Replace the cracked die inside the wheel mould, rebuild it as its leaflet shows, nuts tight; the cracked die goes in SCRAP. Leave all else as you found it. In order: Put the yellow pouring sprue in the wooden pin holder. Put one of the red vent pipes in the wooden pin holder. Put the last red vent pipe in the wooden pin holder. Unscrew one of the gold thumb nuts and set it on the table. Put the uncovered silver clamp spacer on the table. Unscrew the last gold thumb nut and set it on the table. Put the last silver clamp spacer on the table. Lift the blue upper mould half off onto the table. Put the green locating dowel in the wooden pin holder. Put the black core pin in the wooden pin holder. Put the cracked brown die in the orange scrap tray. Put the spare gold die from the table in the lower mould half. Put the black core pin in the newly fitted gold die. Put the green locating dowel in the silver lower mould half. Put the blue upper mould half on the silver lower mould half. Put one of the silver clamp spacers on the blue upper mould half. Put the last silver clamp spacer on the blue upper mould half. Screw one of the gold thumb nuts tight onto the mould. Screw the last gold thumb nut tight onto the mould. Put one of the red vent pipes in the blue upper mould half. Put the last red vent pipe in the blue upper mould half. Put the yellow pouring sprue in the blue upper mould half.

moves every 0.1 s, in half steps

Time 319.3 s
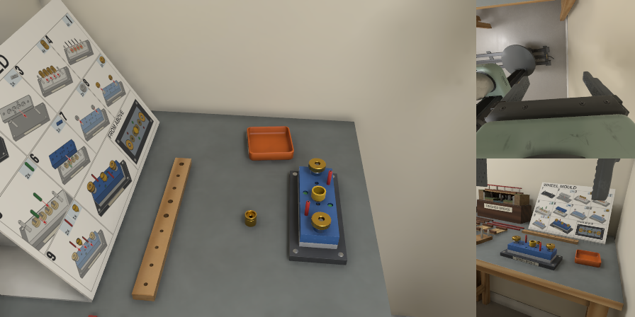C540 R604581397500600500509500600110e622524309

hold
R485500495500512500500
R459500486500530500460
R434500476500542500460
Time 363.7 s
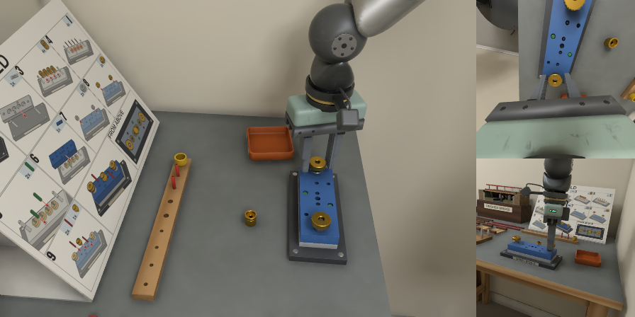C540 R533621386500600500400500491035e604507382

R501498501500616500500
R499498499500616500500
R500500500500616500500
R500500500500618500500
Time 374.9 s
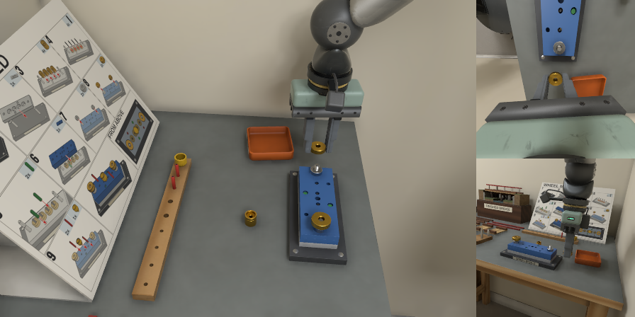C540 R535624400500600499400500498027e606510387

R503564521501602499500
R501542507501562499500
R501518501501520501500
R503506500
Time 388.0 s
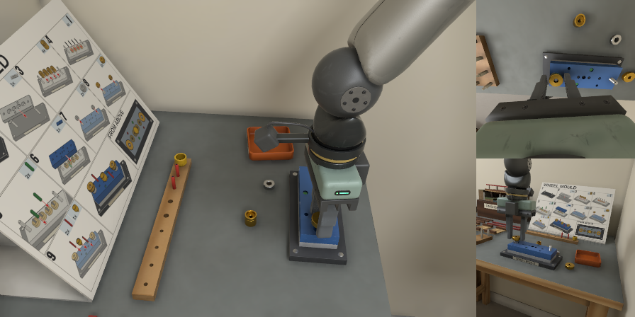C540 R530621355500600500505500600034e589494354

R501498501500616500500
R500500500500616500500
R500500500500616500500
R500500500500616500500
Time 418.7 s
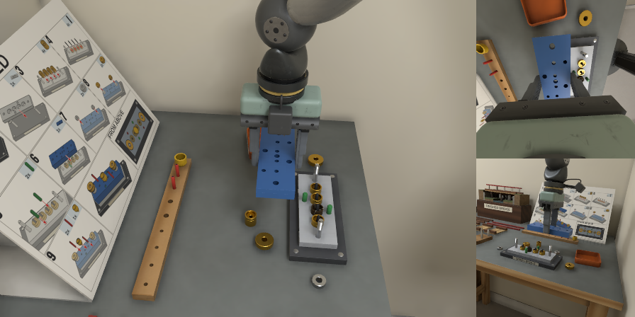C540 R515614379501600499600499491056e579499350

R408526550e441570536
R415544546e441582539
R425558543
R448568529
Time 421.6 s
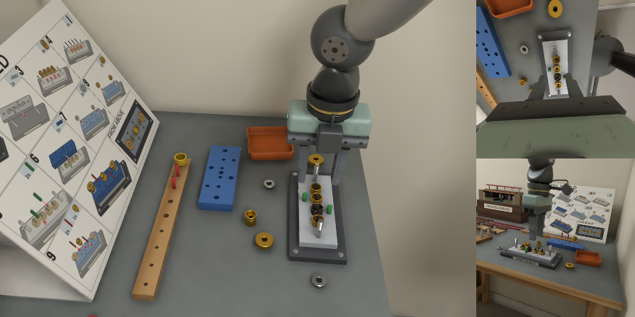C540 R532617372500600500600500491040e587492346

hold
R500500500
hold
R500500500500492500500
R504498496500456500500
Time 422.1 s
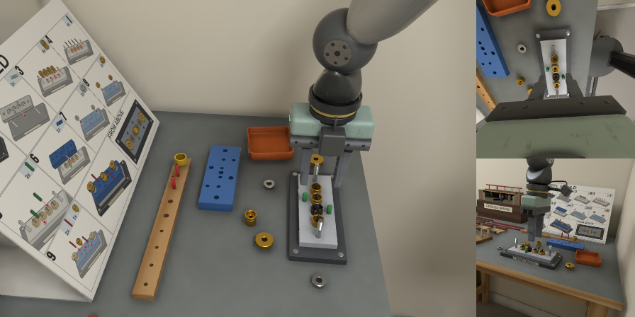C540 R532617372500600500600500493040e587492346

R509498492500418500477
R513502485501402499500
R516508479501400499500
R516518482500398500500e514506530
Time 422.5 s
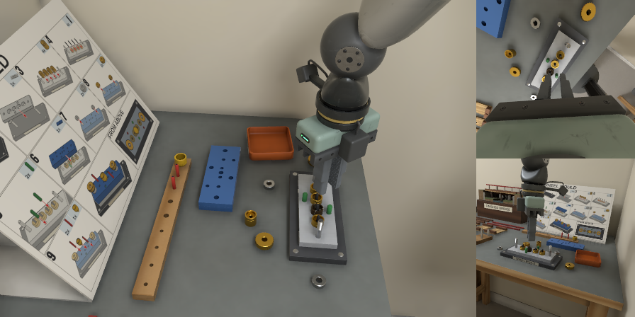C540 R534618369500600500586500551017e591491349

R515526486499398499500e511512539
R509526492500398500500
R503526494500404500500
R500528500500442500500
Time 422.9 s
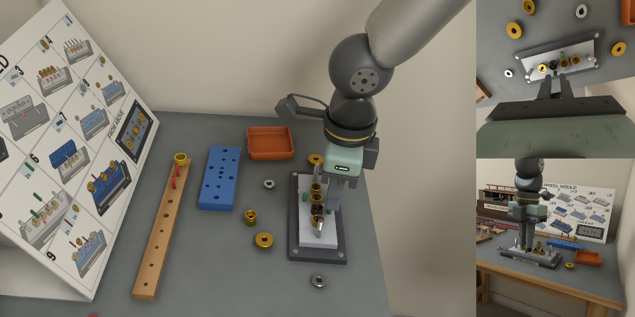C540 R537624367500600500517500599017e592494357

R500530500
R500518500500498500500
R500508500500500500483
R500502500
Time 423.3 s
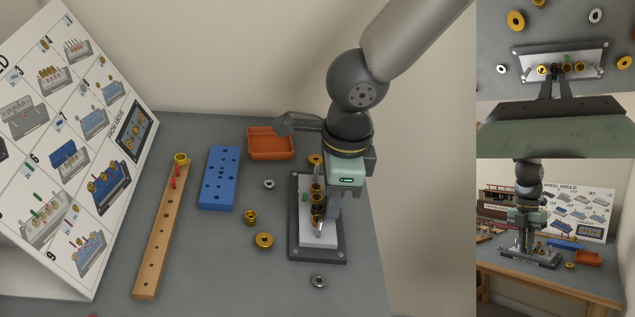C540 R537628367500600500509500600007e590496360

hold
hold
hold
hold
R500498500500488500500
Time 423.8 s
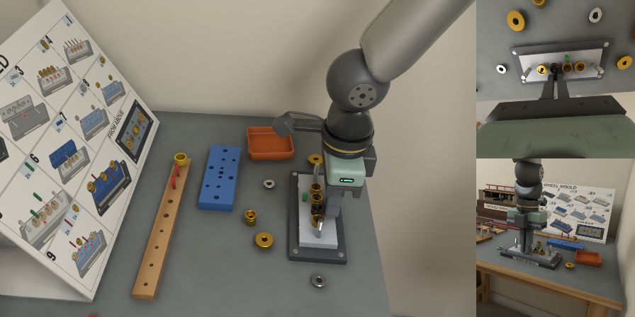C540 R537628367500600500508500600007e590496359

R500498500500480500500
R500496500500508500500
R500496500500536500500
R500496500500506500500
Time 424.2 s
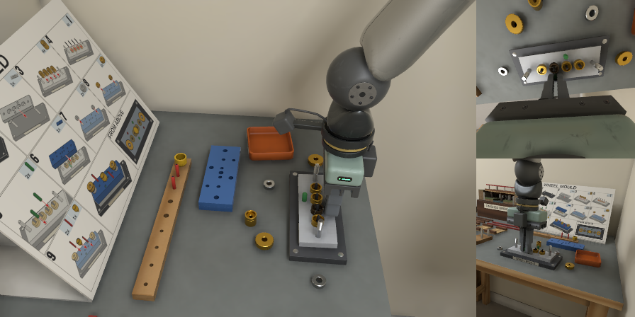C540 R537627367500600500515500599007e590496359

R500496500500470500500
R500494500500496500500
R500494500500530500500
R500494500500506500500
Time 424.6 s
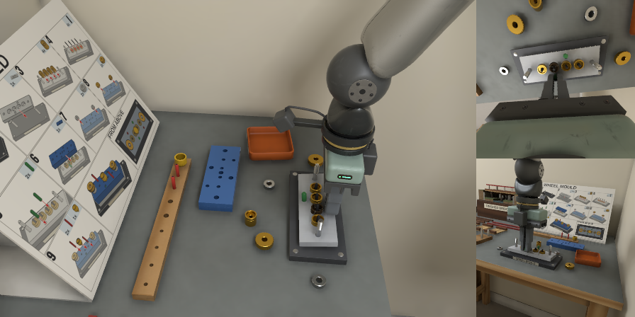C540 R537626367500600500514500599007e591495358

R500494500500468500500
R500490500500480500500
R500490500500510500500
R500492500500516500500
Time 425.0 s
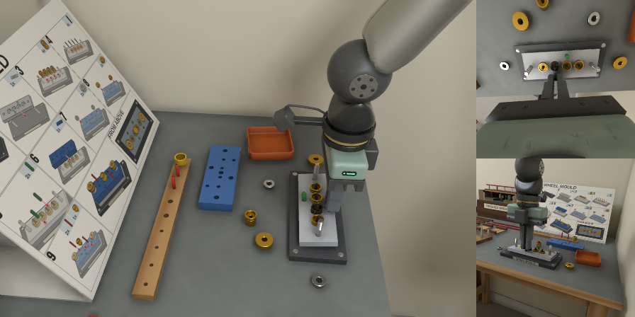C540 R537625367500600500508500600007e592495358

hold
hold
hold
hold
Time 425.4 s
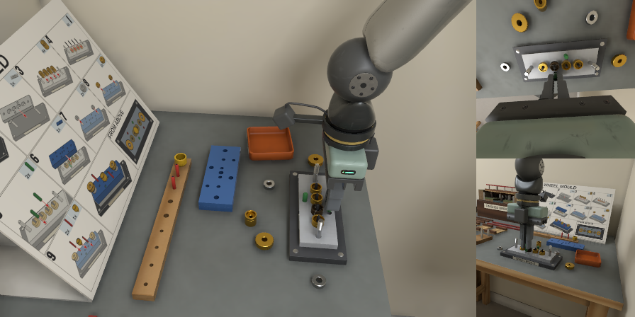C540 R537624367500600500509500600007e592494358

hold
hold
hold
R500488500e510496502
R497474500e516490499
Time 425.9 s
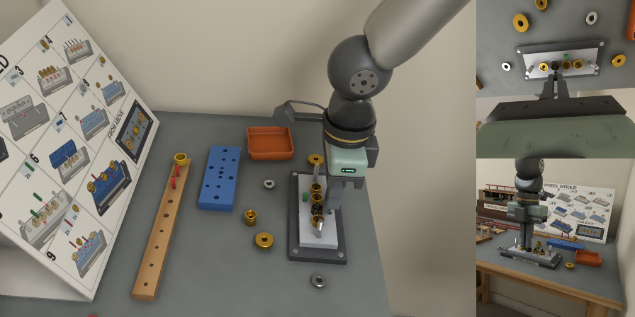C540 R536623367500600500509500600007e593494358

R473466500e504494496
R443466501e487506498
R419474501e467520503
R405484501e453532508
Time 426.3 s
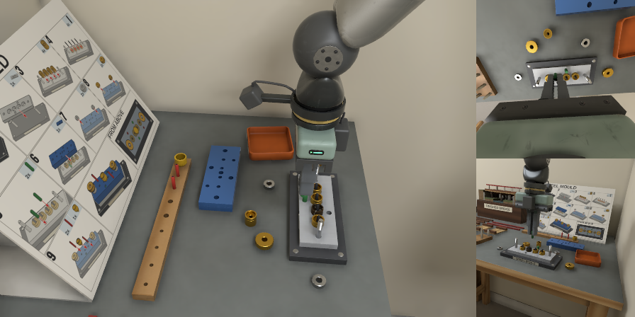C540 R523616367500600500509500600007e590495358

R398492499e443542509
R400498501e440546506
R400502501e439552505
R400506501e438558503
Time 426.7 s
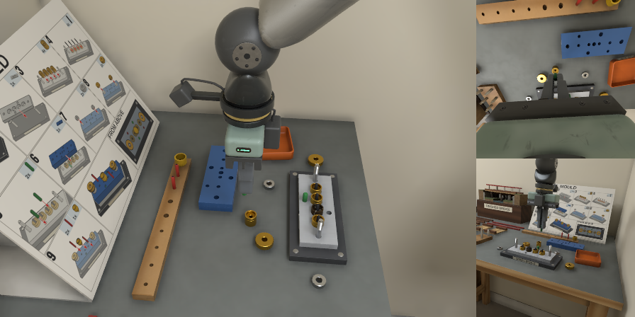C540 R500616367500600500509500600007e577506360

R401512502
R402518501
R404526499
R412534500
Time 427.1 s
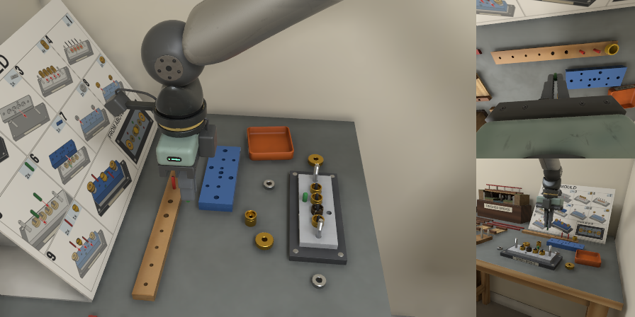C540 R479620367501600500509500600007e562522359

R438540501
R465538500
R484522501
hold
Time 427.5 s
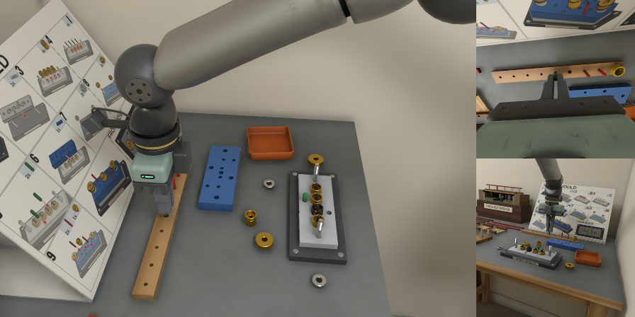C540 R472627367500600500509500600007e555533357

hold
hold
R500502500500502500500
R500506500
R500514500
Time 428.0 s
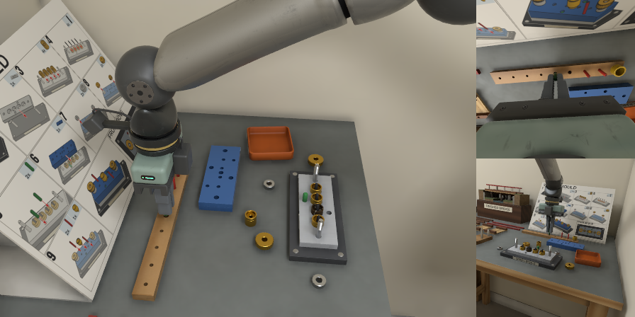C540 R472628367500600500510500600007e555533357

R500518500
R500512500
R500504500
hold
hold
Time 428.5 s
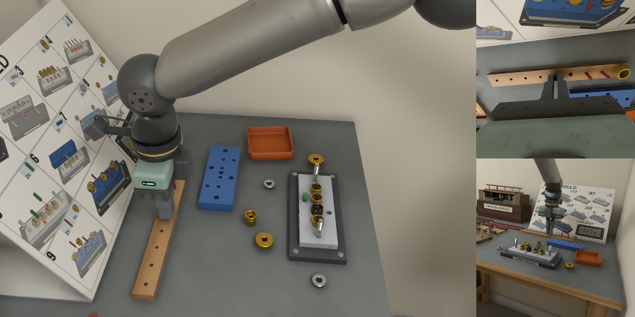C540 R472630367500600500510500600007e554535357

R500500500500500500511
hold
hold
hold
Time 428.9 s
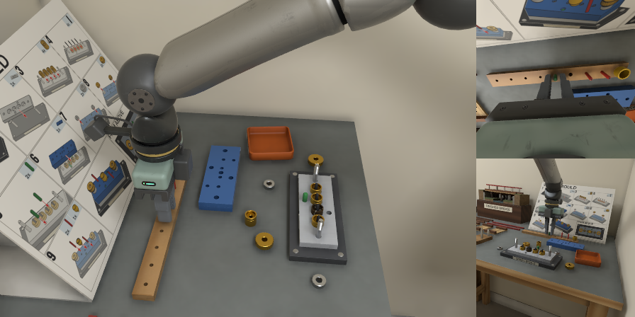C540 R472630367500600500510500600018e554535357

R500490500
R500472500
R517458501500516500500
R543450499500544500500
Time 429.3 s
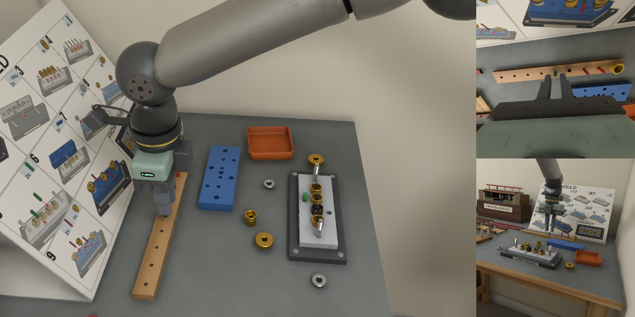C540 R473625367500600500515500599018e556530357

R569454501500562500497e551416499
R591466500500566500500e561410498
R605480501499566499500
R609488500499568499500
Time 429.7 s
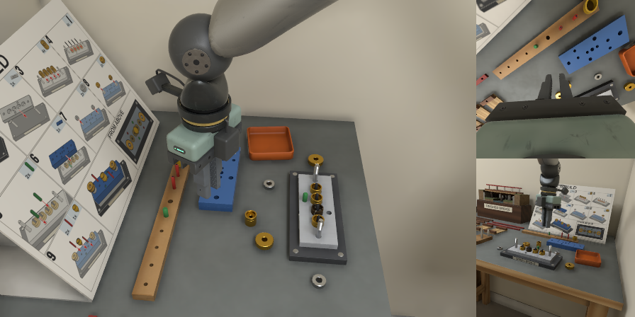C540 R492617367500600500560500580015e568511355

R609494500499568499500
R608500501499568499500
R608506501499568499500
R606514500500566500500
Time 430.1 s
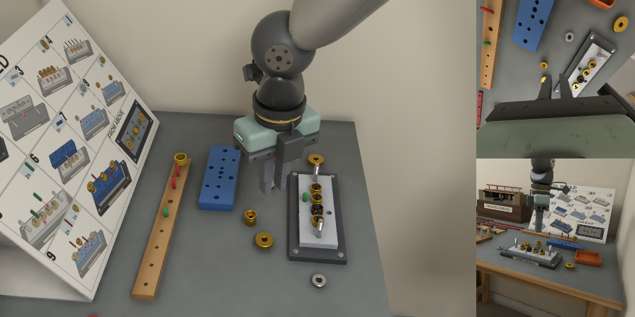C540 R516617367500600500592500539015e581497350

R589522499500566500500
R564528498499568499500
R537524501500552497500
R514510501501524499500
